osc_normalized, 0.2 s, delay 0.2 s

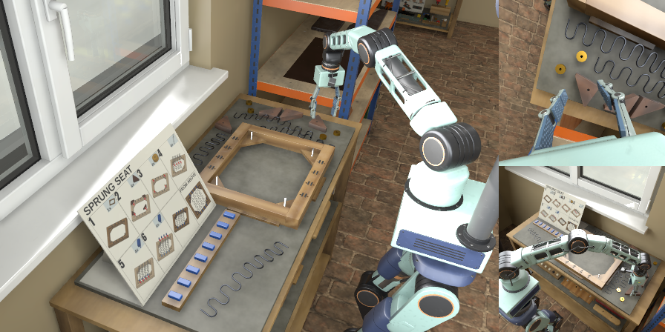R 451 -516 92, -1 0 -100, 81 58 -1, 72. Base. Camera 138 1141 1070, 27 -75 -60, -93 -38 5

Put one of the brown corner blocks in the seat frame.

[0.000, 0.000, 0.000, 0.000, 0.000, 0.000, -0.04, 0.000, 0.000, 0.000]
